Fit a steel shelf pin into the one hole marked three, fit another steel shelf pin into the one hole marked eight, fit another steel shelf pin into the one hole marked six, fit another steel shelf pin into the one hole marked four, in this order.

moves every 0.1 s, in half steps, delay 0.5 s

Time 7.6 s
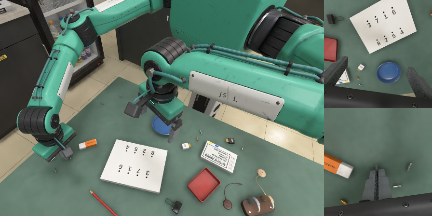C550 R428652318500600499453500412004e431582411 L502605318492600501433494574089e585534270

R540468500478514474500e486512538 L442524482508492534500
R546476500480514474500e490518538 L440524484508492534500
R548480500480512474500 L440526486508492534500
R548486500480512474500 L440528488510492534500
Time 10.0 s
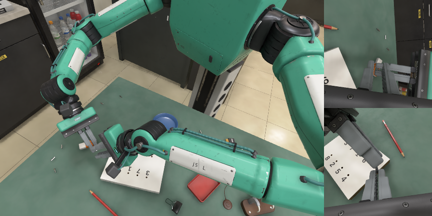C550 R458633314549567444425500434004e427601438 L459630311424564511451433556016e583571269

hold
hold
R502496502498500500500
hold
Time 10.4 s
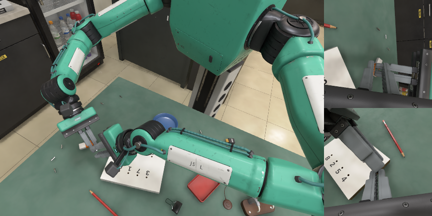C550 R458633314549567444425500434004e427601438 L458630311424564511451433556012e582572269

hold
R500498502500500500512
hold
hold
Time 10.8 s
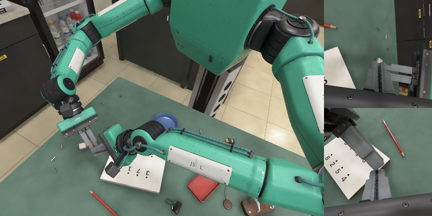C550 R458633314549567444425500434004e427601438 L459630311424564511451433556004e582572269

R502498502
R498498506 L504494500
R492498514 L508486496
R482498522506502504500 L518480488496498496500
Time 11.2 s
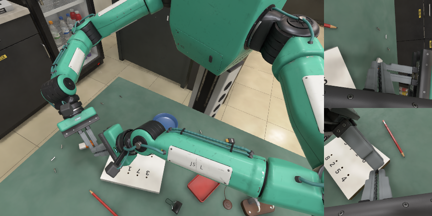C550 R458633314549567444425500434016e427601438 L459630311424564511451433556004e582572269

R468500528514506510500 L532474482488494488500
R456500532522510516500 L546476476482492482500
R448500532528510518500e480448492 L558486476480490476500e514456494
R442498528532510520500 L568496476478488474500e512460496
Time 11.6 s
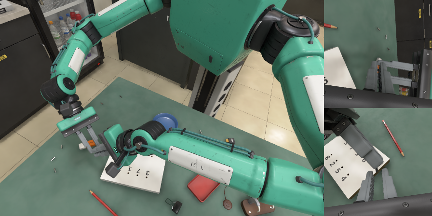C550 R457633315549567444425500434016e427601440 L459629311424564511451433556004e583571269

R438500526532512522500 L570506478478488474500e514470496
R438504524532512522500 L570514480478490474500e508480498
R438504522532510520500 L568518482478490474500e500486500
R438508520532510520500 L568528484476488474500e494494500
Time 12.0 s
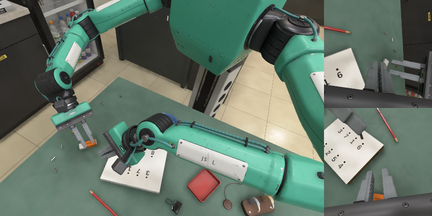C550 R448634321538579453421502439016e423593441 L468625306432574499440446559004e587563267

R438508518530510520500 L564532484476488474500e486494500
R442518518530510520500 L558542488478488476500
R444522516530510520500 L548546492480488476500
R458528512524508518500 L534546496484492480500
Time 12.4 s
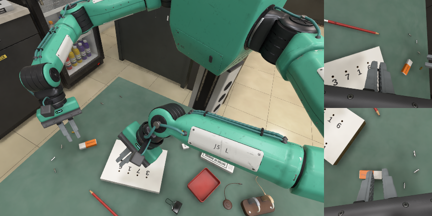C550 R435635326522593471416503446016e421584436 L483628301448583481427468561004e590559267

R474530508516506512500 L518540498490494488500
R488524506510504508500 L508528500494496494500
R498510504
hold
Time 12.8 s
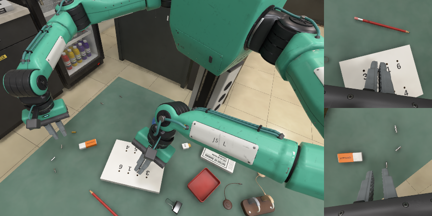C550 R422639329506599492412502453016e422578427 L495636298466587464419492557004e586559267

hold
hold
R504520500500506500500 L504510504
R508540498500510500500 L506520506e492506502
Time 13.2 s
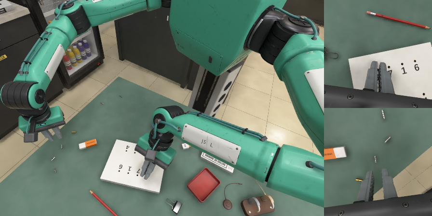C550 R418644330500600500410500456016e424578423 L498643297472587459417500555004e582562268

R508544498500510500500 L504516504e492504502
R504536500498508500500 L502508502
R504526502 L502504500
R502514502 L502502500
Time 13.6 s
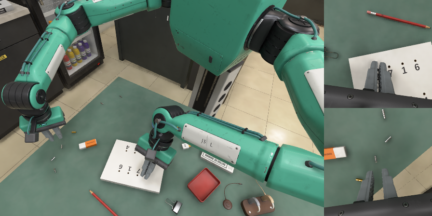C550 R418645330500600500410500457016e424579423 L498643298472587459417499555004e582563268

R502506502
L500500502
L500502502
L500504502
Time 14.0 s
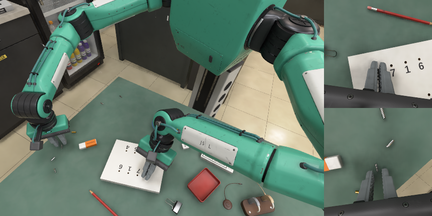C550 R419654329500600500407500463016e426583422 L499646298472587459417499555004e582563268

hold
hold
hold
R502502502500500500484 L500504502
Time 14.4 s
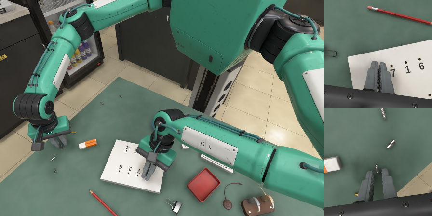C550 R419654329500600500407500463016e426584422 L499647298472587459417499555004e582564268

R502500502 L500508502
L500510502
L500510502
hold
hold
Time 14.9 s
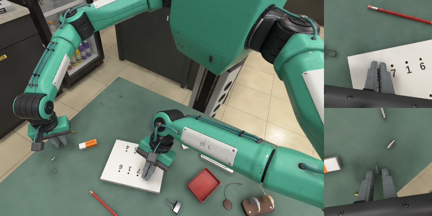C550 R419654329500600500407500462006e426584422 L499647298472587458417499555004e582564268

R498490500 L500502502500500500512
R500478500498498500500 L500500502
R508462500492492494500
R520450502484486486500e484486528
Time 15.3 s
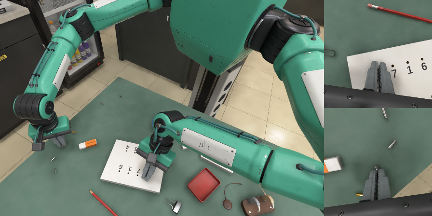C550 R419654329500600500407500462004e426584422 L499648298472586458417499555004e581565268

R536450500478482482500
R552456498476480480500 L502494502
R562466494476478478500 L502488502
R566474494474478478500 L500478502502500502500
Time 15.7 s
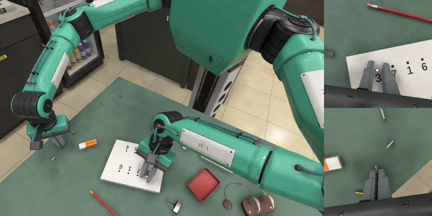C550 R420650329502600497408501460004e425583424 L498649297472586458417499555016e581565268

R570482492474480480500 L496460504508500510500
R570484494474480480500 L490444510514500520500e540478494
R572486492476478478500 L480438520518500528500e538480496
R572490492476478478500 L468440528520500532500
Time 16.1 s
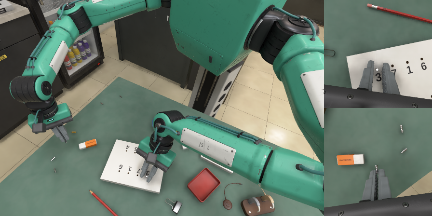C550 R430641328517597482416505447004e422583432 L499648298472586458417499555016e582565268

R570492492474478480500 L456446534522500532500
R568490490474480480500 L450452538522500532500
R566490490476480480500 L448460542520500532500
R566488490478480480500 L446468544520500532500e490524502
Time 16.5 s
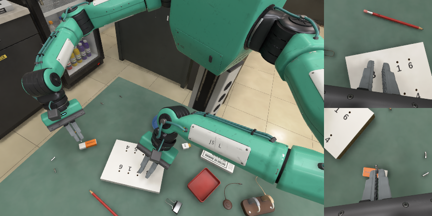C550 R445637327536588469426506433004e422589437 L496637300460585466418483554016e589561267

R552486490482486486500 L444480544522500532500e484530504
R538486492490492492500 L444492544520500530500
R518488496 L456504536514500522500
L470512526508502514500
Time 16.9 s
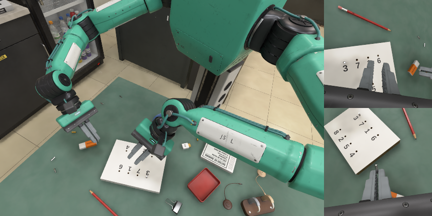C550 R459636324554575461438503421004e425598439 L485627308441578479425456549016e592563267

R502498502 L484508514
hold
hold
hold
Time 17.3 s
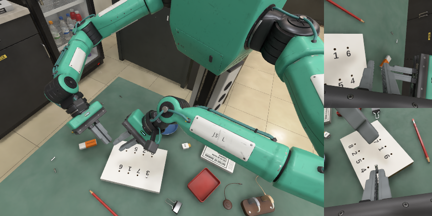C550 R468633322561567459444500417004e427602438 L474625316426566489436436542016e588571268

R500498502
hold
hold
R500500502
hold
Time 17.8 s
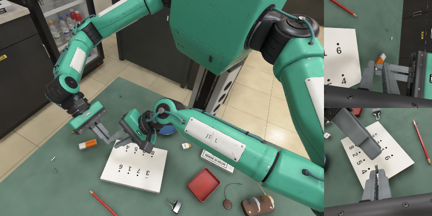C550 R468633322561567459444500417004e427602438 L472626318424565491438433542016e587574269

R500498502
hold
L500500502
L492508506
L486516510
L488516510
L492512508
L496506506
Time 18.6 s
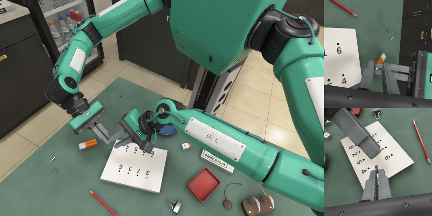C550 R467633322561567459444500417004e427602438 L472626318424565491438433542016e587574269

L498502504
L498500504
Le494498500
hold
